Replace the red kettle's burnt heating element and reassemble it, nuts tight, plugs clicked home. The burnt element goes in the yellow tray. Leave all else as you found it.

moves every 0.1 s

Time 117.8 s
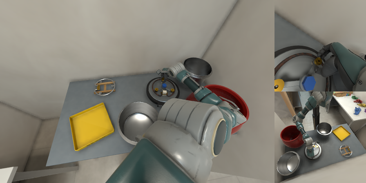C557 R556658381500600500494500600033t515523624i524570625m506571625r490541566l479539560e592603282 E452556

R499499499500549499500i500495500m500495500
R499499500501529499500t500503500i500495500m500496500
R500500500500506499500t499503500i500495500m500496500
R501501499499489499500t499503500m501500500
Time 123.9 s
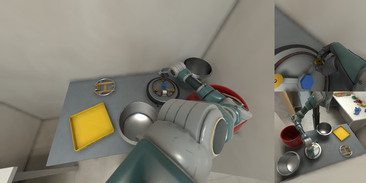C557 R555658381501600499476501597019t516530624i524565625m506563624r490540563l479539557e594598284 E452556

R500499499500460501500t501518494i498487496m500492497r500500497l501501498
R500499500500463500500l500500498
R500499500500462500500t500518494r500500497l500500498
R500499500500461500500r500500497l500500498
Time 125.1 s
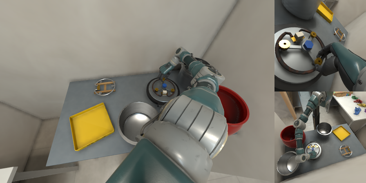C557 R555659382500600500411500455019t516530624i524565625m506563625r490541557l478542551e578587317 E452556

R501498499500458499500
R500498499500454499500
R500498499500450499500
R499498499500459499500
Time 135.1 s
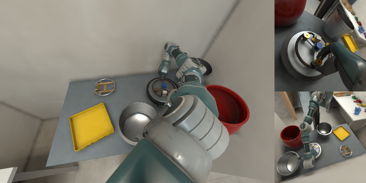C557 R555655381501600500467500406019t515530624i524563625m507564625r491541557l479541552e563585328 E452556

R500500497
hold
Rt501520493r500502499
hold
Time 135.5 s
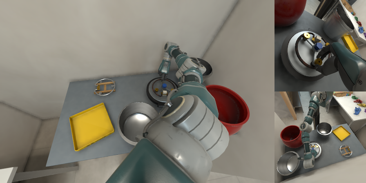C557 R555655381501600500467500406019t515530624i524563625m507564625r490542556l478541551e563586328 E452556

R500493496t501519494m499491496
R500484497
R496474497500503500500t502518494i499491497
R487467497500508500500t502517495m500492497e513485499
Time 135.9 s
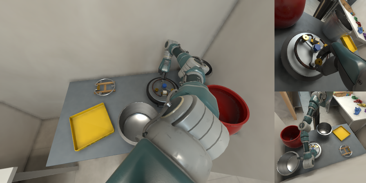C557 R554650381501600500466500406019t515530624i524562625m506564625r490543556l478541551e566584328 E452556

R474472496500517500500e515484497
R458485495500528500500t501517495i498492498e513492495
R447498495500536501500
R443503495500539501500
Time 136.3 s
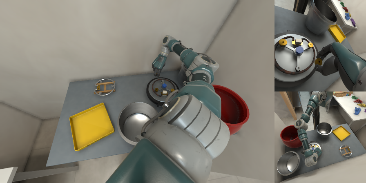C557 R539643380501600500436501423019t515529624i524563625m506564625r490543556l478541551e572580325 E452556

R443504495501539501500
R443504495501539501500e511511487
R445506496501539501500
R447511497501538501500
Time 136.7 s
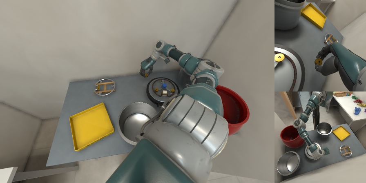C557 R517645379501600499406501467019t514529624i523563626m506564625r490543556l478541551e577583321 E452556

R455522497501532501500
R467537497501523501500
R478548498501516501500
R483551499501512501500
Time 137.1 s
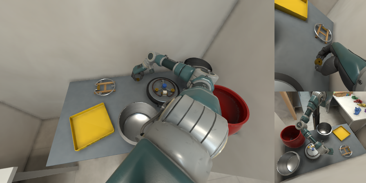C557 R503656378501600499400501500019t514529624i523563626m506564625r490543556l478541551e574592318 E452556

R485544498501510500500
R488533498501508500500
R493519498501505500500
R497508498
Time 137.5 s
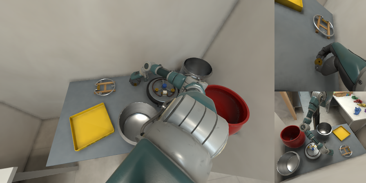C557 R497673378500600499401500513019t514529624i523563626m506564625r490543556l478541551e569601315 E452556

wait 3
R500499499
hold
R500503499
R500507500
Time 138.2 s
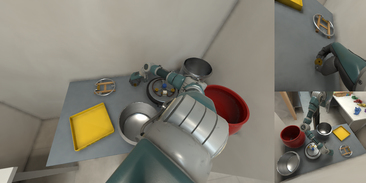C557 R497674378500600500401500514019t514529624i523563626m506564625r490543556l478541551e568601315 E452556

R500510500
R500511500
R500511500
R500509500
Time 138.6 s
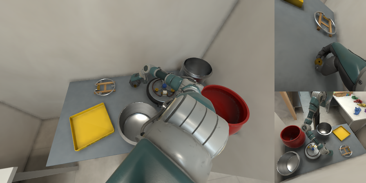C557 R497679379500600500401500513019t514529624i523563626m506564625r490543556l478541551e565604315 E452556

R500505499
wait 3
Rt501508498i500496499m500496499
Rt500501500i500500501m500500501
Rt500499500i500501500m500501500
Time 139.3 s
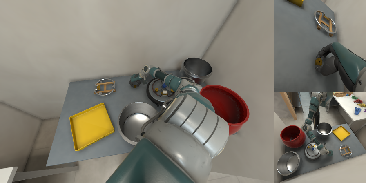C557 R497680379500600500401500514021t514528624i524563626m506565625r490543556l478541551e564605315 E452556

Rt500499500i499502500m500502500
Rt500498499i500502499m500502499
Rt500498500i500503500m500503500
Rt500493500i500509500m500507500r500498504l500500502
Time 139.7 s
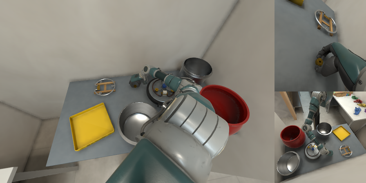C557 R497680379500600500401500514025t514526624i524565626m506567625r490543556l478541551e564605315 E452556

Rt501494500m500506500r500499503l500499503
Rt501496500r500498507l501498506
Rr500500504
R500494499r500500504l500500503
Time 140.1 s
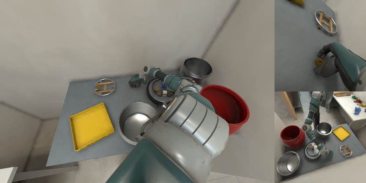C557 R497680379500600500401500513038t515521624i523573626m506573625r490541562l479539557e564605315 E452556

R500485499r500500502l500500502
R501474499500501500500r500500502l500500502
R502465498500502500500
R506457497500506500500r500499501e525472504
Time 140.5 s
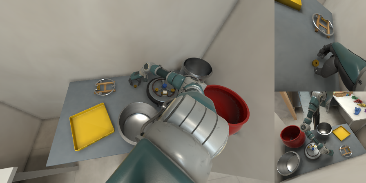C557 R497671379500600500401500515038t515520624i523574626m506573625r490541565l478539559e569600316 E452556

R513452495500513500500r500499501
R519453492500520500500
R521459489500523500500e536460490
R522466488500525500500e530482479
